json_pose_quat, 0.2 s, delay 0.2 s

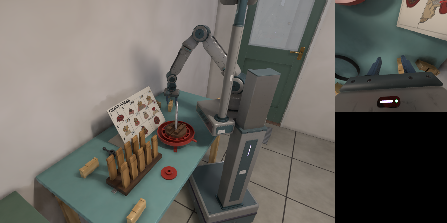R 340 353 128, 8 -5 -99, 47 88 -1, 56. Base. Camera -982 698 894, 83 -20 -53, -22 -97 1
{"arm": {"position": [0.340, 0.353, 0.128], "rotation": [0.048, 0.242, 0.969, -0.016], "gripper": 0.056}, "base": [0.000, 0.000, 0.000]}

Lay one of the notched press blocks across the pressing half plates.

{"arm": {"position": [0.424, 0.348, 0.112], "rotation": [0.096, 0.214, 0.972, -0.023]}}
